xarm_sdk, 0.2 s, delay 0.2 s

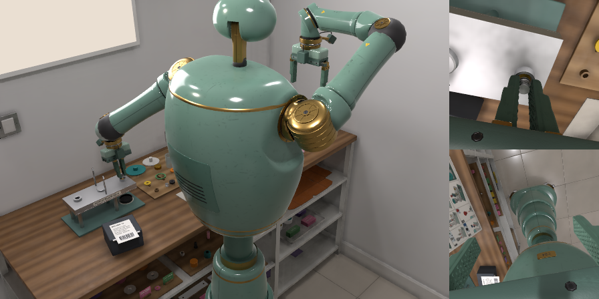R 347 26 581, 0 0 -100, 0 -100 0, 110. L -58 631 141, 0 -19 -98, 100 -1 0, 13. Base. Camera -783 -835 1113, 58 66 -48, 74 -67 -3
right.set_servo_cartesian([346.9, 25.8, 580.8, 180.0, 0.1, 0.0])
right.set_gripper_position(850)
left.set_servo_cartesian([-58.5, 631.0, 141.4, -180.0, 10.9, 89.7])
left.set_gripper_position(98)
base.move(0.0, 0.0, 0.0)

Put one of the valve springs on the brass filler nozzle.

right.set_servo_cartesian([347.0, 25.8, 580.8, 180.0, 0.1, 0.0])
left.set_servo_cartesian([-58.8, 631.1, 135.2, -179.9, 10.7, 89.9])
left.set_gripper_position(64)
